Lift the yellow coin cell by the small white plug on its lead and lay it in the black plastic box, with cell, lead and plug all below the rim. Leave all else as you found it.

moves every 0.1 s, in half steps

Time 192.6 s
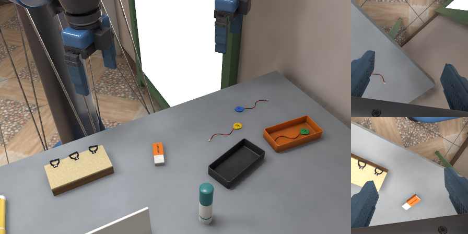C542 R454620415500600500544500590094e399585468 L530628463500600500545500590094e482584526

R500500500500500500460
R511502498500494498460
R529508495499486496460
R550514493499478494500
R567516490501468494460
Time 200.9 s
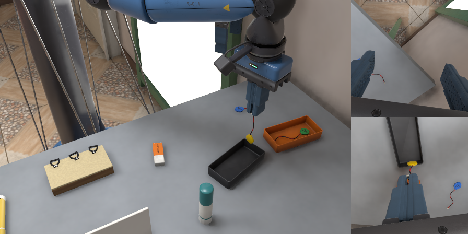C542 R535624391500600500431500573003e464572427 L530628463500600500545500590094e482584526

hold
hold
R500502500
R498514500
R496530497
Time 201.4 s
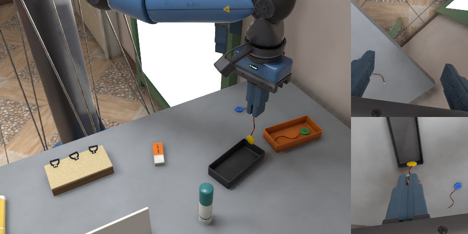C542 R535625391500600500431500573003e464572427 L530628463500600500545500590094e482584526

R488544488
R478550477
R467544469
R462538464
R462538464
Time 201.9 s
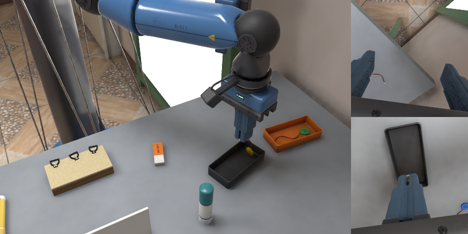C542 R528637384500600500431500573003e460574425 L530628463500600500545500590094e482584526

R465546469
R472552474
R477554479
R486548487
R493540493
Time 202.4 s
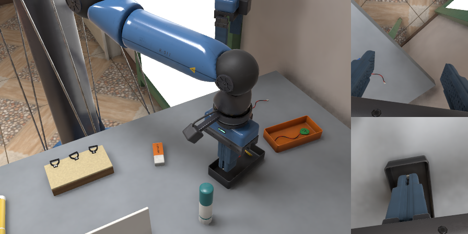C542 R521650378500600501431500573003e457574422 L530628463500600500545500590094e482584526

R496526497
R498516500500500500510
hold
hold
hold
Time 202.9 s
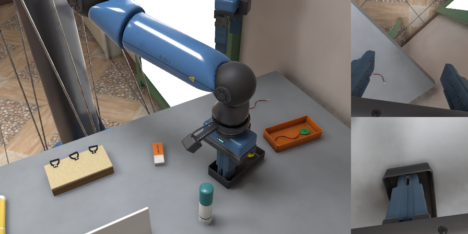C542 R521655377500600500431500573003e458573421 L530628463500600500545500590094e482584526

hold
hold
hold
hold
hold
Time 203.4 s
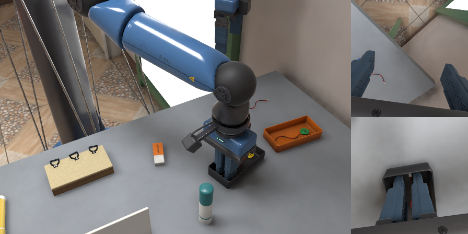C542 R521655377500600500431500573013e458574421 L530628463500600500545500590094e482584526

R500484500
R500464500
R498442502
R495426505500500500540
R486422510500500500540
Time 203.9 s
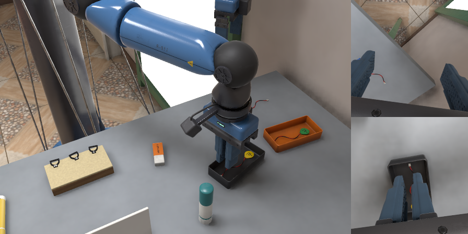C542 R521644378501600500431500573013e455576424 L530628463500600500545500590094e482584526

R474428517500500502540
R472446519500500502540
R476464518502500500540
R486484510502500500540
R495496503500500500530
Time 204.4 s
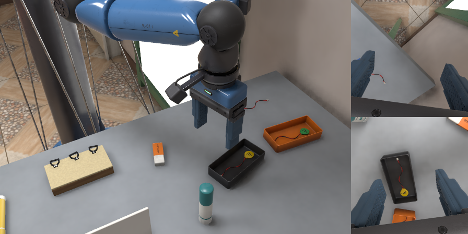C542 R515631382501600500431500573079e450580428 L530628463500600500545500590094e482584526

hold
R500500500
hold
hold
hold
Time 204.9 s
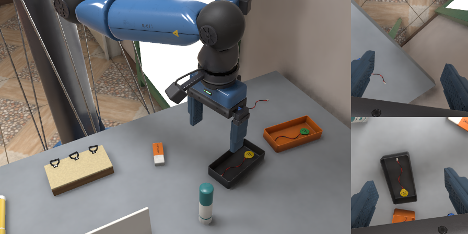C542 R515631382501600500431500573094e450580428 L530628463500600500545500590094e482584526

hold
hold
hold
hold
hold
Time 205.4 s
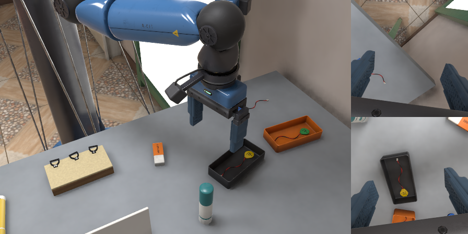C542 R515631382501600500431500573094e450580428 L530628463500600500545500590094e482584526

done
